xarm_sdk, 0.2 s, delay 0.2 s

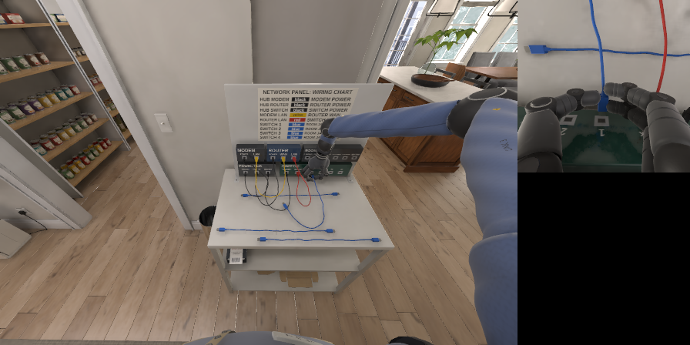R 886 -331 79, 7 2 -100, 0 100 2, 6, tips 0 -17 158, 15 9 160, -15 15 160. Base. Head 0 42. Camera 141 -8 811, 74 0 -67, 0 -100 0
arm.set_servo_cartesian([885.9, -331.0, 79.2, 178.7, 4.3, 180.0])
arm.set_gripper_position(36)
arm.move_thumb(0.0, -16.7, 158.2)
arm.move_index(15.2, 9.0, 159.7)
arm.move_middle(-15.2, 15.4, 159.9)
base.move(0.0, 0.0, 0.0)
head.move(0.0, 42.1)

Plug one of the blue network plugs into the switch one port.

arm.set_servo_cartesian([904.4, -330.5, 79.3, 178.7, 4.1, 180.3])
arm.set_gripper_position(0)
arm.move_thumb(0.0, -2.7, 150.2)
arm.move_index(15.2, -2.9, 152.9)
arm.move_middle(-15.2, 3.5, 153.9)
base.move(0.0, -0.1, 0.0)
head.move(0.1, 42.0)
